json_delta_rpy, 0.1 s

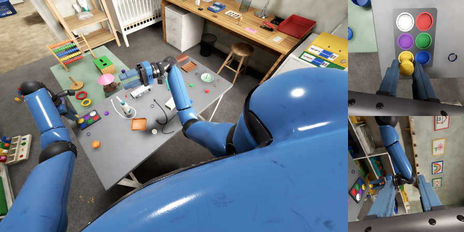R 549 -56 291, 0 100 0, 0 0 100, 43. L 695 265 65, 0 -7 -100, -100 0 0, 27. Base. Camera 89 -34 690, 45 -26 -86, -50 -87 0

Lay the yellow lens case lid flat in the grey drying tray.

{"left": {"position": {"x": 0.1, "y": -0.4, "z": -8.1}, "rotation": {"roll": -2.3, "pitch": 0.1, "yaw": -0.1}, "grip": 0.20}}
